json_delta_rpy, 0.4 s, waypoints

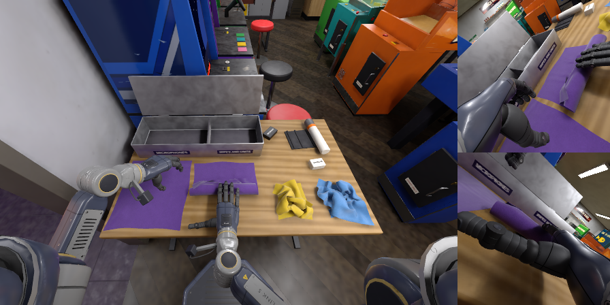R 347 22 -10, 47 0 -88, 88 1 47, 96, tips 123 7 36, 26 141 100, 4 150 106, -18 145 97, -40 125 83. L 418 205 113, 14 -10 -99, -82 55 -17, 70, tips 15 -4 125, 21 -89 126, 4 -89 125, -13 -90 122, -28 -91 109. Base. Head 0 52. Camera 106 1 660, 61 0 -79, 0 -100 0

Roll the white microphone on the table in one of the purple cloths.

{"right": {"position": {"x": 10.0, "y": 0.0, "z": -6.0}, "rotation": {"roll": 0.0, "pitch": 0.1, "yaw": 0.0}, "thumb": {"thumb_x": 0.2, "thumb_y": 0.4, "thumb_z": -0.2}, "index": {"index_x": 0.1, "index_y": 0.0, "index_z": 0.0}, "middle": {"middle_x": 0.0, "middle_y": -0.1, "middle_z": 0.1}, "little": {"little_x": -0.4, "little_y": 0.3, "little_z": -0.8}}, "left": {"position": {"x": -0.5, "y": -0.2, "z": -0.4}, "rotation": {"roll": 0.0, "pitch": 0.2, "yaw": 0.5}, "thumb": {"thumb_x": 0.1, "thumb_y": -0.4, "thumb_z": 0.0}, "index": {"index_x": 0.0, "index_y": -0.2, "index_z": 0.0}, "middle": {"middle_x": 0.0, "middle_y": -0.2, "middle_z": 0.0}, "ring": {"ring_x": -0.1, "ring_y": 0.6, "ring_z": -0.2}}, "base": {"forward": 0.1, "left": 0.0, "turn_left": 0.0}}
